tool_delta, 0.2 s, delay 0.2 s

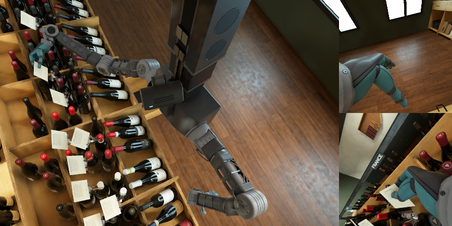R -648 1184 757, 24 12 -96, -93 30 -20, 0, tips 15 40 124, 20 54 125, 4 52 125, -12 49 121. L 346 1489 48, 11 93 -36, -86 -9 -51, 96, tips 15 12 123, 21 -106 124, 4 -106 125, -13 -107 122. Base. Camera 1843, 7 92 39, 100 -7 0

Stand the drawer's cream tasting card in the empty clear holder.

R495496502500499500500t500503499i500497500m500500500r500500500 L500500500 B500500500
